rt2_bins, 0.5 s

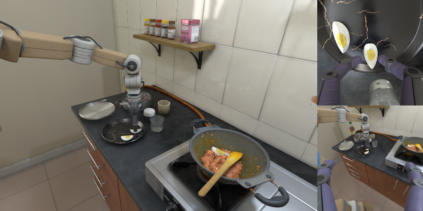R 280 -17 429, 15 93 -35, 97 -20 -13, 126, tips 0 -74 146, 0 74 147. L 332 595 40, -1 0 -100, -24 97 0, 30, tips 0 24 146, 0 -23 147. Camera 555 -141 557, -13 87 -47, 99 15 1

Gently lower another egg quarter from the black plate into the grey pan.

0 128 128 128 128 128 128 0 128 128 128 128 128 128 128 129 118 128 128 135 194 128 128 128 128 128 128
